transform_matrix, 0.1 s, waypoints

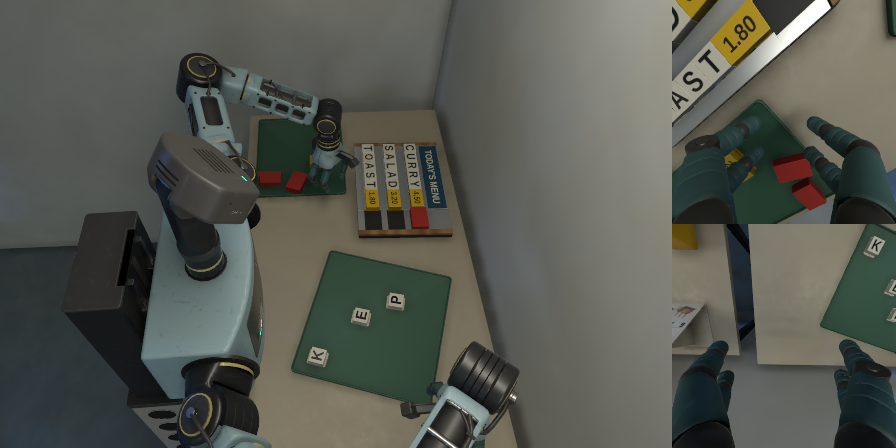R 427 -261 302, 0 0 -100, 0 100 0, 112, tips 19 -66 131, 19 66 131, -19 66 131, -19 -66 131. L 287 475 81, 1 0 -100, -67 -75 0, 46, tips 19 31 131, 19 -31 131, -19 -31 131, -19 31 131. Base. Camera 225 -491 1162, 5 60 -80, 100 -8 0
right matrix: -1.000 0.000 -0.003 0.427 0.000 1.000 -0.001 -0.261 0.003 -0.001 -1.000 0.302; gripper: 0.112; thumb: 0.019 -0.066 0.131; index: 0.019 0.066 0.131; middle: -0.019 0.066 0.131; ring: -0.019 -0.066 0.131
left matrix: 0.745 -0.667 0.007 0.287 -0.667 -0.745 0.000 0.475 0.005 -0.004 -1.000 0.081; gripper: 0.046; thumb: 0.019 0.031 0.131; index: 0.019 -0.031 0.131; middle: -0.019 -0.031 0.131; ring: -0.019 0.031 0.131
base: 0.000 0.000 0.000

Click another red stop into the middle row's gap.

right matrix: -1.000 0.000 -0.001 0.427 0.000 1.000 -0.001 -0.262 0.001 -0.001 -1.000 0.302
left matrix: 0.903 -0.431 0.004 0.211 -0.431 -0.903 -0.005 0.514 0.006 0.003 -1.000 0.081; thumb: 0.019 0.030 0.130; index: 0.019 -0.032 0.131; middle: -0.019 -0.030 0.131
